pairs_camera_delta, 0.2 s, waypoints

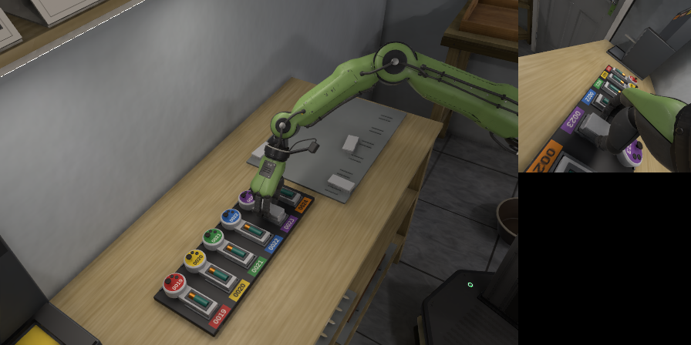R 30 91 1156, 4 71 70, -54 60 -59, 28, tips 14 27 124, 23 70 125, 7 70 125, -10 43 56. Base. Camera 918, -5 -72 -70

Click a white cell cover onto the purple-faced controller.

position x=+0 y=+0 z=+1 rotation rx=+0.1 ry=+0.1 rz=+0.0 grip=+1 thumb thumb_x=+0 thumb_y=-1 thumb_z=+0 index index_x=+0 index_y=+1 index_z=+0 middle middle_x=+0 middle_y=+1 middle_z=+0 ring ring_x=+0 ring_y=+0 ring_z=+0 | base forward=+0 left=+0 turn_left=+0.0
